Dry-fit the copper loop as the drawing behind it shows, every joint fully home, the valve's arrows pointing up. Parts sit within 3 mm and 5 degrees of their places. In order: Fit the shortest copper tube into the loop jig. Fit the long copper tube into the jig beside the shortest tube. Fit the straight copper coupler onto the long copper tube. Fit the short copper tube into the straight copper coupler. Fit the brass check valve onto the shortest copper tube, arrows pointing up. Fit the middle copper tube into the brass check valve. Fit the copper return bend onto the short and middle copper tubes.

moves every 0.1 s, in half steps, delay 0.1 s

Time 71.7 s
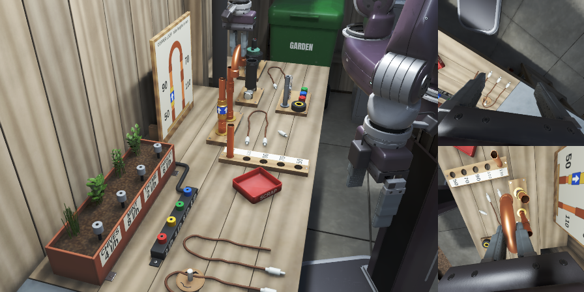C534 R515613558500600500404500528022e557502545 L564617383500600500513500401094e589500408

hold
hold
hold
hold
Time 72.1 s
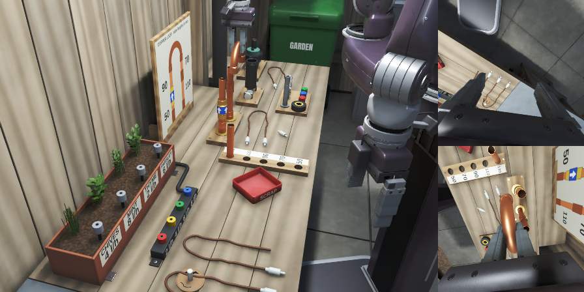C534 R515613559501600500404500528022e557502546 L564618383500600500513500401094e589500408

hold
hold
R503500499
hold
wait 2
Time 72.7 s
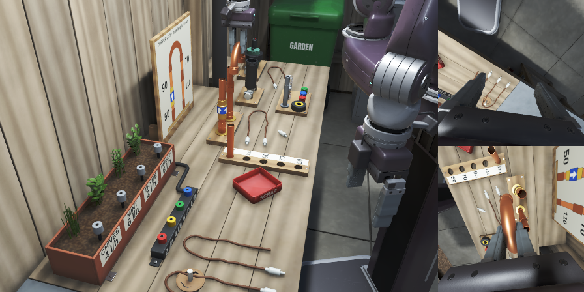C534 R515613559501600500404500528022e557502546 L564618383500600500513500401094e589500408

R490500504499502502500
R475502507
R463508510
R457512510
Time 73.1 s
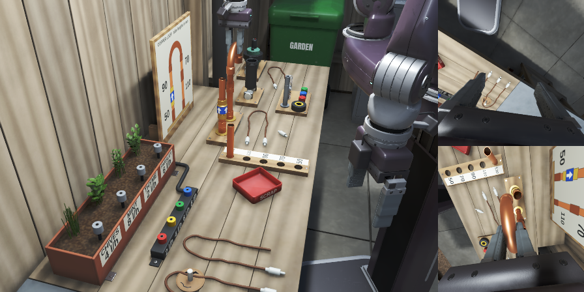C534 R510614560500600500404500529022e554504547 L564618382500600500513500401094e589500408

R470520509
R490526504
R502528501
R503524499
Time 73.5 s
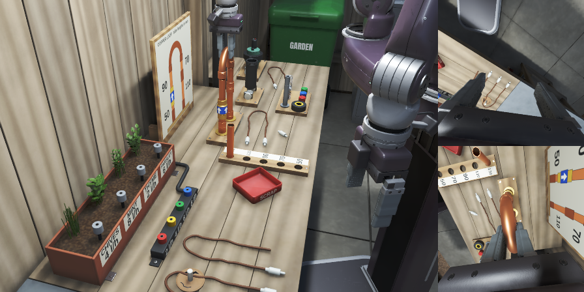C534 R506620561500600500404500529022e550509548 L564617383500600500513500401094e589500408

R503522499
R502518501
R502510501
hold
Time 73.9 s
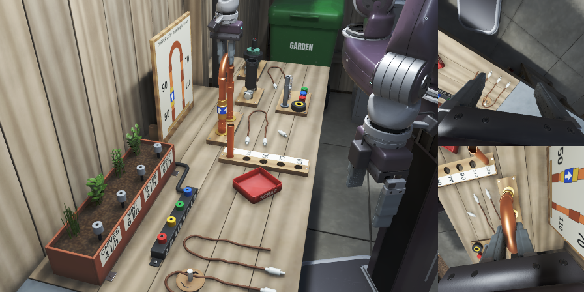C534 R506623561500600501404500529022e548511548 L564618382500600500513500401094e589500408

hold
hold
R502502501498500499521
hold
